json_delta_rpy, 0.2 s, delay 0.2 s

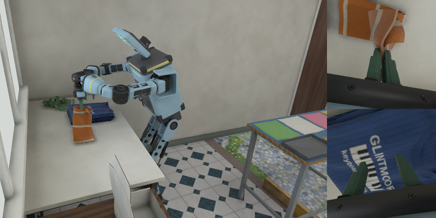R 453 -264 943, 0 0 -100, -100 1 0, 50. L 576 114 1036, 0 1 -100, 5 100 1, 5. Base. Camera 806 1793 1769, -41 -82 -40, -90 43 6

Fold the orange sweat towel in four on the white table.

{"left": {"position": {"x": -0.3, "y": 7.3, "z": 6.2}, "grip": 0.00}}
